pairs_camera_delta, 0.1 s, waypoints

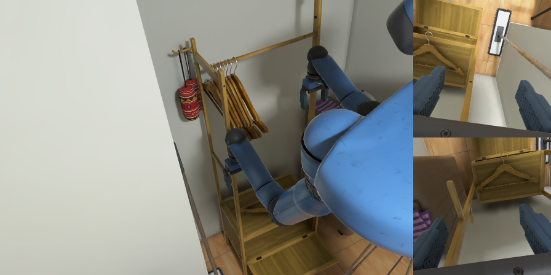R 461 -153 1488, 13 75 65, -91 36 -23, 94. L 136 172 1397, 13 75 65, -91 36 -23, 94. Camera 2052, -13 -75 -65

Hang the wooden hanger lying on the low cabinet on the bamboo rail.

noop
